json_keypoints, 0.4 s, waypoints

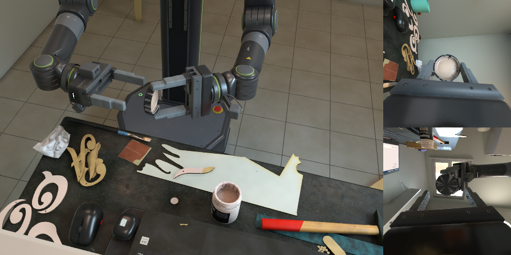R 597 66 194, 9 100 3, -99 9 -13, 90. L 605 132 194, 57 -82 4, -15 -5 99, 66. Camera 1180 330 783, -65 -14 -74, -24 97 3
{"right": {"points": [586.7, -53.4, 190.6, 651.3, 61.2, 201.5, 542.7, 71.0, 187.0]}, "left": {"points": [536.6, 230.3, 188.6, 598.7, 129.6, 235.9, 611.3, 134.2, 151.3]}}

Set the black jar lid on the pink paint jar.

{"right": {"points": [586.6, -53.8, 190.5, 651.2, 60.8, 201.0, 542.6, 70.6, 186.6]}, "left": {"points": [533.7, 229.7, 188.6, 597.8, 131.3, 234.0, 608.1, 132.6, 158.9]}}
